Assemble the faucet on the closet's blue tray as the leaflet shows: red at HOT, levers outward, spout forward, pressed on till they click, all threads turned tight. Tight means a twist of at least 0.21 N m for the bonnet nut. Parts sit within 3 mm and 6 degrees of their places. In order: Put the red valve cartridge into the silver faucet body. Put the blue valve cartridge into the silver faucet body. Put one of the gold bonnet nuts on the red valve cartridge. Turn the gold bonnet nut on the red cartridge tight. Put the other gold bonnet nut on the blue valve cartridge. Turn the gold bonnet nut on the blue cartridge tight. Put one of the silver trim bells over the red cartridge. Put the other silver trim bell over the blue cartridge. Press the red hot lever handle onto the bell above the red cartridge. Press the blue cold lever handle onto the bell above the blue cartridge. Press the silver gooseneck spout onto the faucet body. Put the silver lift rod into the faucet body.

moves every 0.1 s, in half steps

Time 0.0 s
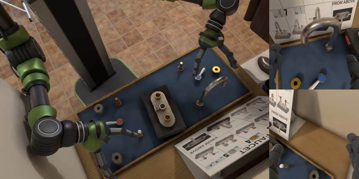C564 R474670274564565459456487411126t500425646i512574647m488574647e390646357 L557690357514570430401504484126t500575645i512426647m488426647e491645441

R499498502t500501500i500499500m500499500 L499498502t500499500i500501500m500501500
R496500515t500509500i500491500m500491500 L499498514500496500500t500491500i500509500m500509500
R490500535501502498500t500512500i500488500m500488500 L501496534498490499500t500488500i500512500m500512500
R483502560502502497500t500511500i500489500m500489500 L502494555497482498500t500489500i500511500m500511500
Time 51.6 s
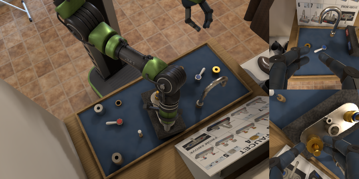C564 R510703314502599514513486598035t500474645i512525647m488525647e444635377 L549677399531564430409500459017t500518645i512483647m488484647e473651489

hold
Rt500503500i500496500m500496500
Rt500504500i500495500m500495500
Ri500495500m500495500
Rt500504500i500495500m500495500
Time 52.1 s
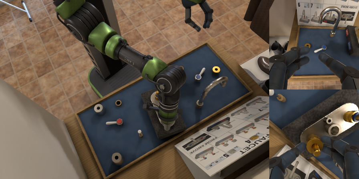C564 R510703314502599514512486598029t500476645i512522647m488521647e444635377 L549677399531564430409500459017t500518645i512483647m488484647e473651489

Rt500499500i500499500m500499500
Rt500504499i500496499m500497499
Rt500508498i500493498m500494498
Rt500511496i500491497m500492497
hold
Rt500510497i500491497m500491498
R499498502500506500500
R496498502500536500500
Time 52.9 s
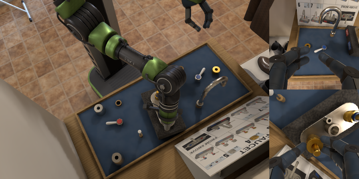C564 R510703314502599514514486598025t500478645i512520647m488520647e444635377 L549677399531564430409500459017t500518645i512483647m488484647e473651489

R496500502500572500500
R496500502500606500500
R495500503499628502500t500507498i500494498m500495498
R495500503499638502500
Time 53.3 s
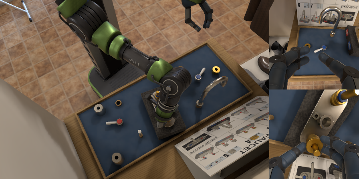C564 R510703314510599511565485574025t500477645i512520646m488519647e448632375 L549677399531564430409500459017t500518645i512483647m488484647e473651489

R496500505499644502500t500509498i500493498m500494498
R496498505500644503500t500510497i500492498m500493498
R496498505502646501500t500511497
R498498506502646501500
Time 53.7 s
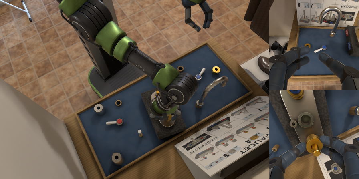C564 R510703314515599500599485504025t500477645i512520646m488519646e453625369 L549677399531564430409500459017t500518645i512483647m488484647e473651489

R498500506502646501500
R499498507502644501500
R501500506503644500500
R501500506501646498500
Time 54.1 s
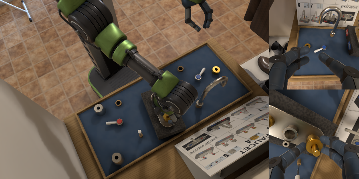C564 R510704315510599489571486431025t500477645i512519646m488519646e455620364 L549677399531564430409500459017t500518645i512483647m488484647e473651489

R502500504501646498500
R503500505501646498500
R503500502502646497500
R503500502502646497500
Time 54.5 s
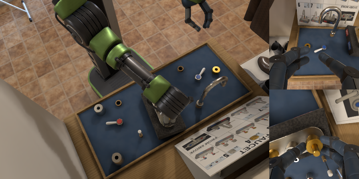C564 R510704315499599485499485401025t500477645i512520646m488519646e451623364 L549677399531564430409500459017t500518645i512483647m488484647e473651489

R504500501501646496500
R504500501500646497500
R504500498500646497500
R504500498500646497500
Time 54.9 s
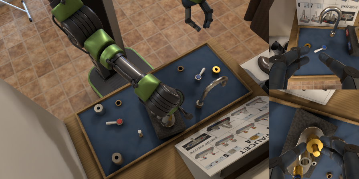C564 R510704315488599491428485432025t500478645i512520647m488519646e444630368 L549677399531564430409500459017t500518645i512483647m488484647e473651489

R502500497498646496500
R502500497498646496500
R500500497498644496500
R500500497497638498500
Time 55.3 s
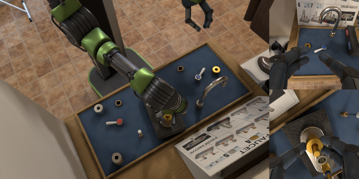C564 R510704315485599502401485506025t500478645i512520647m488519646e440636374 L549677399531564430409500459017t500518645i512483647m488484647e473651489

R500500497497622498500
R500500497497584498500
R501500498497546498500
R500498500
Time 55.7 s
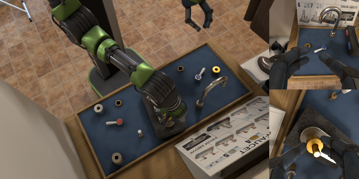C564 R510704314488599508414486549025t500478645i512520647m488520647e438638377 L549677399531564430409500459017t500518645i512483647m488484647e473651489

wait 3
Rt500505499i500495499m500496499
Rt500499500i500499500m500499500
Rt500498500i500501500m500501500
Rt500497500i500503500m500503500
hold
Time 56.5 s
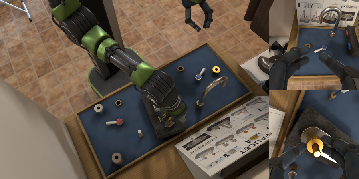C564 R510704314488599507415486550031t500475645i512523647m488523647e438638377 L549677399531564430409500459017t500518645i512483647m488484647e473651489

hold
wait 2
R498498503500482500500t500501500
R498500503500446500500
R498500503500410500500t500499500i500501500m500502500
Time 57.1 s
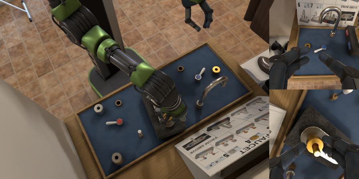C564 R510704315487599506410486542031t500475645i512524647m488523647e438638377 L549677399531564430409500459017t500518645i512483647m488484647e473651489

R498500503500382500500t500499500
R499498504501366498500
R499498504501358498500
R500496503501354498500
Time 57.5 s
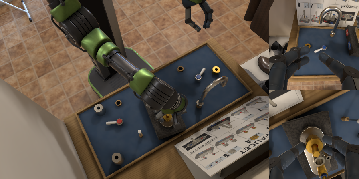C564 R510704315485599496405485474034t500474645i512525647m488525647e440635373 L549677399531564430409500459017t500518645i512483647m488484647e473651489

R499498504501354498500
R498498503501354498500
R498498503503356500500
R496496505503356500500
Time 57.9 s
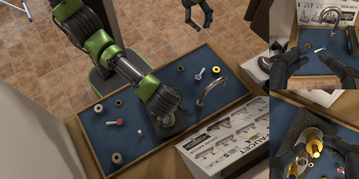C564 R510704315493599486453485413034t500474645i512525647m488525647e445629367 L549677399531564430409500459017t500518645i512483647m488484647e473651489

R496496505503356500500
R495496503503356500500
R495496503502356501500
R495496503502354501500
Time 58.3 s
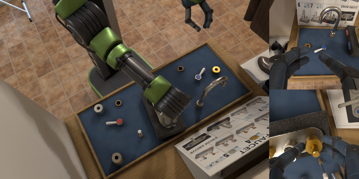C564 R510704315505599486531485406034t500474645i512525647m488525647e452622363 L549677399531564430409500459017t500518645i512483647m488484647e473651489

R496496502502354501500
R494496501500354503500
R494498501500356503500
R494498501500356503500
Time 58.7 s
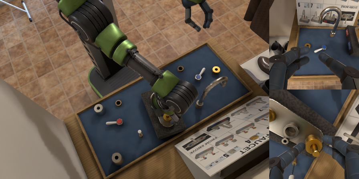C564 R510704314514599494590485458034t500474645i512525647m488525647e455620365 L549677399531564430409500459017t500518645i512483647m488484647e473651489

R496498499500356503500
R498498499499354502500
R497498500499354502500
R498498499499354502500
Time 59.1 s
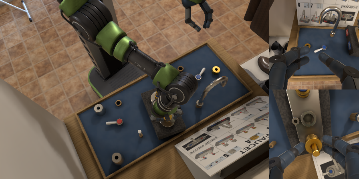C564 R510704314514599506592485536034t500474645i512525647m488525647e452626370 L549677399531564430409500459017t500518645i512483647m488484647e473651489

R498498499499354502500
R498498499497360500500
R497498500497370500500
R497498500497396500500
